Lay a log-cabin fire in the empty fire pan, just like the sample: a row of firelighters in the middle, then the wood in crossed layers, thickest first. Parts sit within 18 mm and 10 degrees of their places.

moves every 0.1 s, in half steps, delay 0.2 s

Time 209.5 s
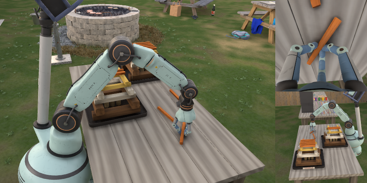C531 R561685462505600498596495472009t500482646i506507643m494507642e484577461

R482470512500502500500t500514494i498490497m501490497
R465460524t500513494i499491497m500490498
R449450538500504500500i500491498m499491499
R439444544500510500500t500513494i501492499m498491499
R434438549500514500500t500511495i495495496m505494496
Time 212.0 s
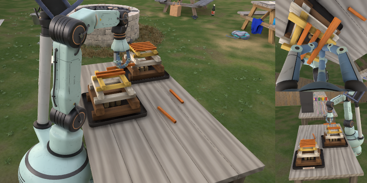C531 R475622526503600495538494408010t500481646i507507643m494507643e439556450

R435520553501508502500
R453522537
R474518522
R489510510
hold
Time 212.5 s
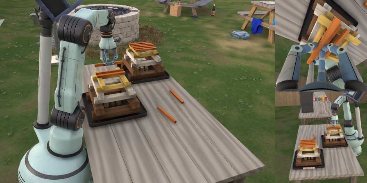C531 R460626538502600495532494406010t500481646i507507643m494507643e442557456

hold
hold
R501514502
R501528504500498500500
R499532504
R499528502
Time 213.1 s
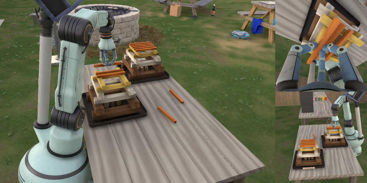C531 R460629538502600495533495406010t500481646i507507643m494507643e442557457

R500518500
R500512500t500509496i498496498m502495498
R500508500t500506497i502498500m498497500
R500506500t500500499i509502502m491502502
Rt500496500i513504503m486504503
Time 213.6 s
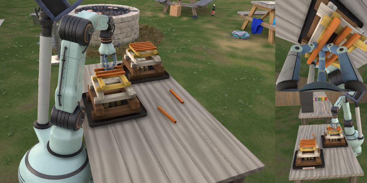C531 R460634539502600495533495406010t500481646i507507643m494507643e442558458

Rt500495500i513504503m487504503
Ri509503502m490504502
Ri503502501m496502501
R500498500m499501500
R500488500m501500500
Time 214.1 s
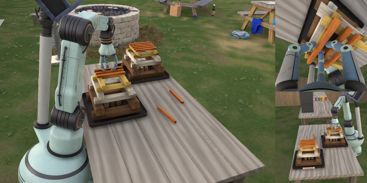C531 R460635539502600495533495406033t500476646i521512646m479512646e442558458

R504476501t500499500i501501500m499501500
R521468507
R543468517500496500500t500499500
R570472526500488500500
R590478529500478500500
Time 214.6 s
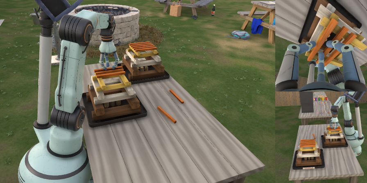C531 R461630539502600495533495406035t500475646i522513647m478513646e442558458

R603490527501468498500
R604504523501458498500
R603518516501452498500
R602532512501450498500
R601542508501450498500
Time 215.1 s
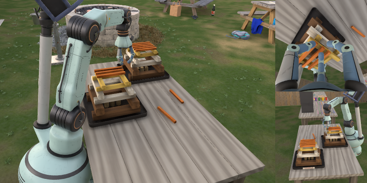C531 R488626547502600496558495419036t500474646i522513647m477513646e449562473

R598546505501450498500
R596550504501450498500
R597554502501448498500
R594554504501450498500
R592554503501450498500
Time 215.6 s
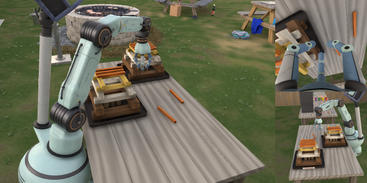C531 R515638548504600498589495454036t500474646i522513647m477513646e460570483

R594554504501448498500
R594554504501448498500
R594554504501450498500
R592556503501452498500
R590560503501456498500
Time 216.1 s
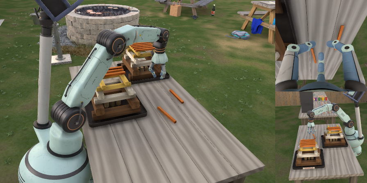C531 R540653549505600500600495500036t500474646i522513647m477513646e476584491

R586564504501462498500
R576564503501472498500
R561562503500482500500
R541546502
R522530502501498498500
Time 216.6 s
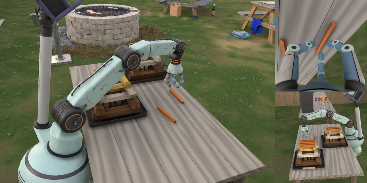C531 R563669550505600501594495533036t500474646i522513647m477513646e492608497

R508514500
R502504499
hold
hold
R500520500
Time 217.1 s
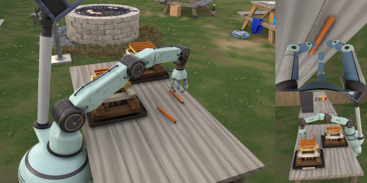C531 R567675550505600502593495535036t500474646i522513647m477513646e494612498

R499538502
R499542502
R500538500t500505500i496497500m505497500
R500528500t500509500m509495500
R502516501t500504500i496497500m504497500
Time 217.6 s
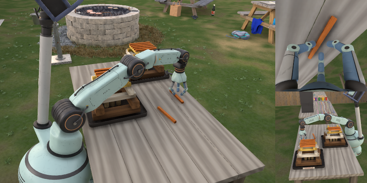C531 R567682551505600501593495535036t500474646i522513647m477513646e494613498

R500508500t500505500i495497500m504497500
R500506500t500499500m500499500
Rt500507497i491495495m509494495
Rt500514493i484490490m518489489
Rt500518491i482488488m521488487
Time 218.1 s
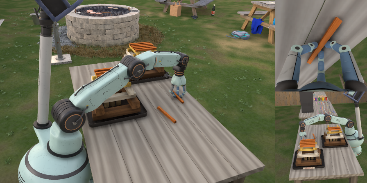C531 R567685551505600502593495535022t500481647i517510647m484510647e494614498

Rt500518491i489490492m513489491
R500500500t500517492i490491492m510490492
R500492500i490491493m509490493
R499480498t500516493i491491494
R482466489500498500500t500515493i492491494m508490494
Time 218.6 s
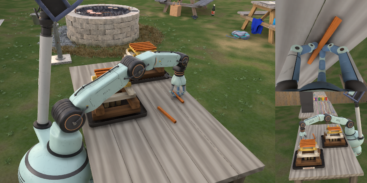C531 R567685551505600501593495535009t500482646i507508642m495508642e494613498

R462456480500496500500t500514493m507490494
R443442471500488500500t500514494i493492495m506491495
R433430464500478500500t500513494i494492495
R427426463500468500500t500512494i495493496m505492496
R425426462499460502500i496493496m504492496
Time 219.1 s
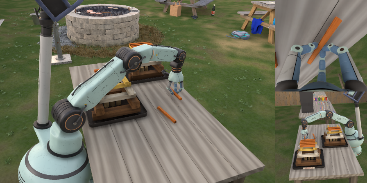C531 R558674546505600502591494541009t500482646i507508642m495508642e485593492

R425426462499454502500t500512495i496493497m504492497
R427426463499452502500t500511495
R426424460498450501500m503492497
R426424460498450501500i497494497m503493497
R427426463499452502500t500510495m502493497
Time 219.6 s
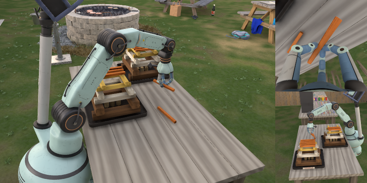C531 R538654535504600504568494573010t500482646i507508643m494508643e467572478

R425426464499452502500i498495498
R422430465498452501500
R417434468498452501500
R412440471499452502500t500511495i497495497m503494497
R406448474499450502500
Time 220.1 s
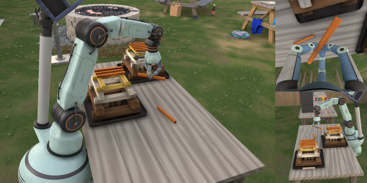C531 R519637526503600505533494594010t500482646i507508643m494508642e452562467

R400458478499450502500i496494497m504493497
R397468482499452502500
R394478485499458502500
R394490487498464501500
R399504490498472501500
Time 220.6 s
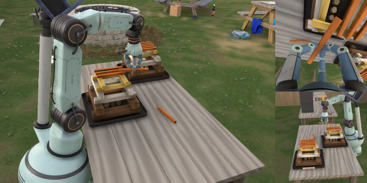C531 R491624518500600506485494599010t500482646i507508643m494508643e434556447

R413514494499482502500
R437516496
R464514497
R484510500
Ri497495497m503494497
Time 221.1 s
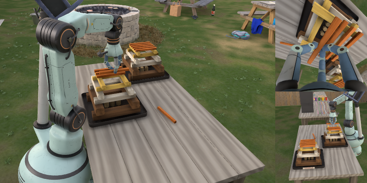C531 R468626516499600505468495595010t500482646i507508643m494508643e431556435

hold
hold
R500514500
R500528500
R500530500
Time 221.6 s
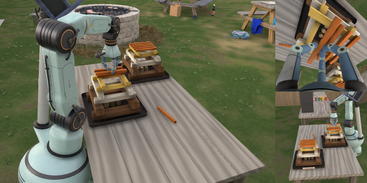C531 R467627516499600505468495595010t500482646i507508642m494508642e431556435

R500526500i496494497m504493497
R500518500
R500512500t500509497i497496498m503495498
R500508500t500503499i499499499m501498499
R500506500t500499500i501501500m499501500
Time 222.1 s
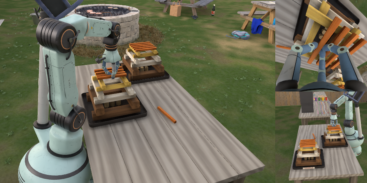C531 R467634516499600505468495595010t500482646i507508642m494508643e431556436

Rt500497499i503502500m497502500
Rt500495499i504502500m496502500
hold
Rt500499500i503501501m495502501
R500498500i506501502m492502502
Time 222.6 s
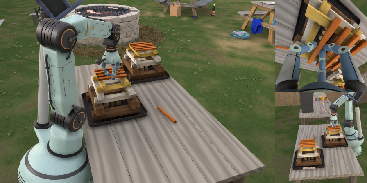C531 R467635516499600505468495595018t500477646i511510643m491510643e431556436

R500488500t500500501i507501503m492501503
R502476499t500497501i508502503m491502503
R520468495i506502502
R542466490500504500500m496501501
R568472485500516500500
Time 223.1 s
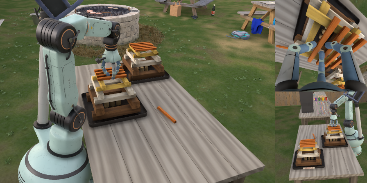C531 R468631516499600505468495595031t500475647i519512646m481512646e431556436

R588482479500528500500i502500500m498500500
R601500477500538500500
R601518478500548500500i501500500
R598536482499554498500
R593548485499554498500
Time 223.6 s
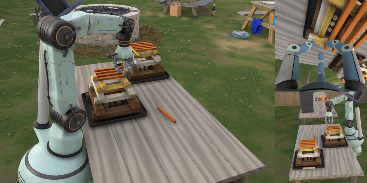C531 R489627511499600506491494599036t500474647i522513646m478513646e431555447

R588558486499554498500
R586564485499554498500
R584566487501554498500
R582568486501554498500
R580572488501554498500
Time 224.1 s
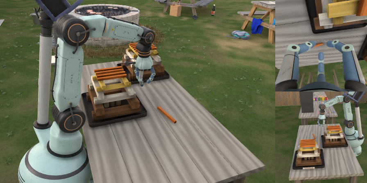C531 R511639507501600504535495593036t500474647i523513646m477513646e440557457

R577576489501554498500
R575580488498552499500
R569580489498548499500
R560578493501536498500
R547570494501522498500
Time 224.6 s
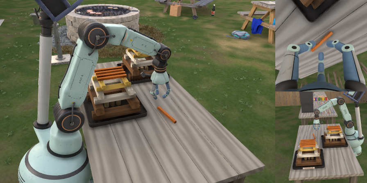C531 R535661503503600503578496562036t500474647i523513646m477513646e462566468

R532554496501510498500
R519532499501504498500
R506514500
hold
hold
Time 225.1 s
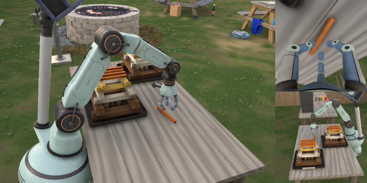C531 R544675502504600502587495550036t500474647i523513646m477513646e471571471

hold
R502518501
R501536502
R501544502
R500538500t500506499i495498500m505497500
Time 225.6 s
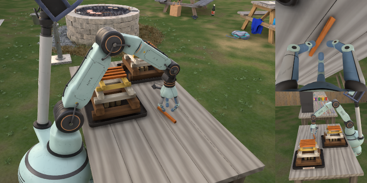C531 R545679502504600503587495550036t500474647i523513646m477513646e473572472

R500528500i492495500m509495500
R500516500t500505500i496498500m504498500
R500508500t500504500i496498500m504498500
R500506500t500504500i497499500m503498500
Rt500504498i494496497m506496497
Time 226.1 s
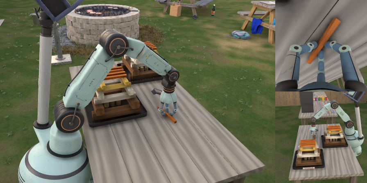C531 R545685502504600503587495550024t500480646i517510646m483510647e475574473

Rt500512494i484490490m516490490
Rt500518490i478487485m522487485
Rt500517491i485489490m515489490
R500500500t500516492i489490492m511489492
R500490500
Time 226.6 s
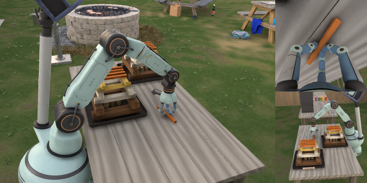C531 R545686502504600502587495550009t500482645i506508642m494508642e476575473

R498478499m511490492
R489460495500498500500t500515493i490490493m510490492
R476442490500494500500m510490493
R462422486500482500500
R455410484500472500500t500514493i491491493m509491493
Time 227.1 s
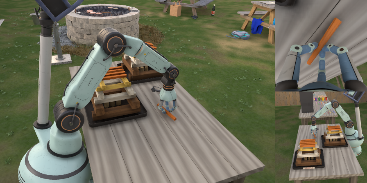C531 R543679501504600503586495551009t500482645i506508642m494508642e473573472

R450404485500460500500t500514494i492491494m508491494
R448404486499452502500t500513494i493492494
R443406489499448502500m507492494
R438408490500446500500t500512494i494492495m507492495
R431412495498446499500m506492495
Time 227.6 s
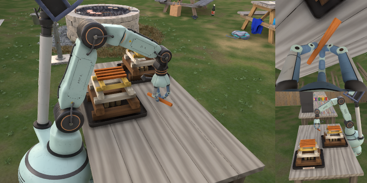C531 R528652497504600505561494579009t500482646i506507642m494507643e451560462

R424418499498446501500t500512495i494493496
R416430507499448502500
R410440514499448502500
R402450520499446502500
R400458526499448502500t500511495i495493496m505493496
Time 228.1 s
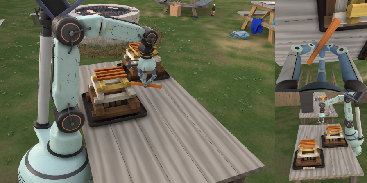C531 R507632498502600505516495599009t500481646i506507643m494507643e431556452

R397466529499448502500i496494496
R397476531499452502500i496494497m504494497
R403492531499464502500t500510496
R410504528501476502500
R435512520501488502500i496494497
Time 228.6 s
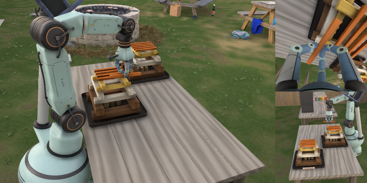C531 R480624505500600505473496596010t500481646i506507643m494507643e424556437

R460514512i497494497
R482510508t500509496m503494498
Ri498495498m503495498
hold
Rm502495497
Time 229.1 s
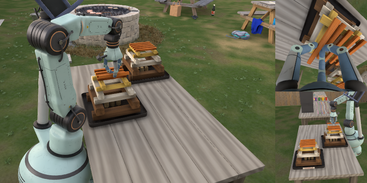C531 R470627508499600505468495595010t500481646i507507643m494507643e426556431

R500502500t500508496
R500514500500498500500
R498528499
R498532499t500510495i496494497m504494497
R498526499t500511495i495494496m505493496
R498518499t500512495i494493496m506493496
